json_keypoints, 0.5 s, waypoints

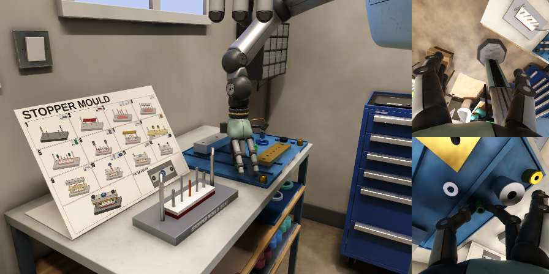R 395 -279 36, -2 6 -100, -40 91 7, 14, tips 0 -17 145, 23 93 137, 0 14 146, -23 93 137. L 372 240 446, 0 0 -100, 0 -100 0, 126, tips 0 76 145, 23 -74 147, 0 -74 147, -23 -74 147. Base. Camera 355 640 418, 15 -94 -31, -99 -15 1
{"right": {"points": [397.7, -286.4, 155.5, 401.5, -294.5, 34.7, 388.1, -263.7, 36.9], "thumb": [0.0, -16.9, 144.9], "index": [23.0, 93.2, 136.8], "middle": [0.0, 14.4, 146.5], "ring": [-23.0, 93.0, 136.8]}, "left": {"points": [372.7, 240.1, 566.1, 372.5, 167.1, 446.1, 372.4, 313.2, 446.2], "thumb": [0.0, 75.7, 144.9], "index": [23.0, -74.0, 146.6], "middle": [0.0, -74.0, 146.6], "ring": [-23.0, -74.0, 146.6]}, "base": [0.0, 0.0, 0.000]}

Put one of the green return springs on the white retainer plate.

{"right": {"points": [400.9, -282.9, 209.9, 402.1, -284.8, 89.5, 394.0, -266.2, 90.8], "thumb": [0.0, -10.9, 143.1], "index": [23.0, 85.9, 141.3], "middle": [0.0, 6.3, 143.2], "ring": [-23.0, 83.3, 142.4]}, "left": {"points": [372.6, 240.2, 566.2, 372.4, 167.0, 446.3, 372.3, 313.1, 446.1]}, "base": [0.1, 0.2, 0.000]}
